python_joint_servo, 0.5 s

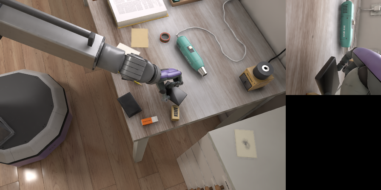R joints 63 75 241 31 -33 -106, 470 -733 53, -3 -67 -74, 99 10 -13, 27, tips 16 14 108, 16 80 107, 7 32 71, -8 28 66, -17 31 57. Torso joints 663. Camera 111 -849 796, 34 24 -91, 66 -75 5
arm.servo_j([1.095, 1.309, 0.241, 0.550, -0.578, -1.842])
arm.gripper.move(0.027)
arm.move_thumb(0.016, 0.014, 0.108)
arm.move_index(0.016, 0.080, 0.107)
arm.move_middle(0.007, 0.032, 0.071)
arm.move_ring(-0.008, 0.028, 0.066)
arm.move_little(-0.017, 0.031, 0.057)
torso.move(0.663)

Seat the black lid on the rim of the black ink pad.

arm.servo_j([1.112, 1.267, 0.133, 0.236, -0.443, -1.411])
arm.gripper.move(0.012)
arm.move_thumb(0.016, 0.020, 0.108)
arm.move_index(0.017, 0.074, 0.106)
arm.move_middle(0.007, 0.032, 0.069)
arm.move_ring(-0.008, 0.028, 0.064)
arm.move_little(-0.017, 0.031, 0.056)
